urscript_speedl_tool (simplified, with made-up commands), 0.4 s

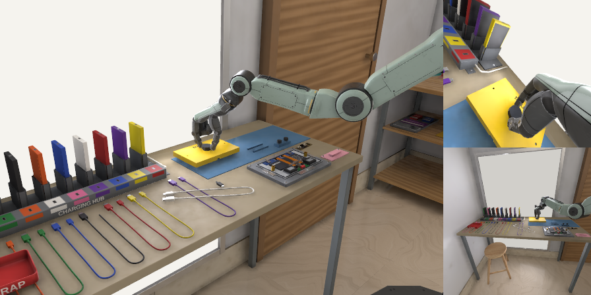R -45 534 1270, 0 100 0, -88 0 47, 16, tips 19 31 148, 20 80 150, 8 53 78, -13 49 70. Base. Camera 1388, 1 39 92, 100 -1 0

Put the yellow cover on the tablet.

speedl(in_tool([-0.030, -0.110, -0.051, 0.00, 0.00, 0.00]), a=5)
rq_move(253)
set_thumb([0.000, 0.000, 0.000])
set_index([0.000, 0.000, 0.000])
set_middle([0.000, 0.000, 0.000])
set_ring([0.000, 0.006, -0.004])
set_base([0.000, 0.000, 0.000])
